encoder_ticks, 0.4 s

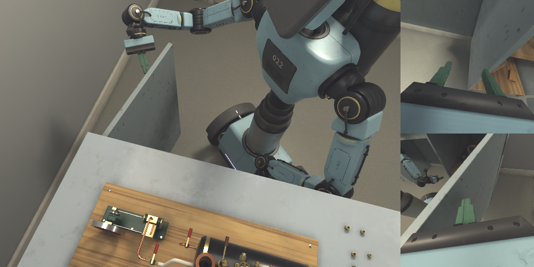R joints 15 43 10 95 -83 97 -62, 427 -342 827, 21 79 -57, 96 -26 -1, 0. L joints 14 33 -87 90 -28 -95 -48, 275 277 483, 61 57 -54, 68 -74 -2, 70. Torso joints 153. Camera 618 383 1666, -25 -40 -88, -87 50 2
2222,2542,2165,3125,1098,3150,1339,0,2205,2426,1054,3075,1728,963,1499,70,153

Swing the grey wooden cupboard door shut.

2222,2543,2165,3126,1098,3151,1340,0,2194,2466,1038,3093,1710,989,1508,70,153
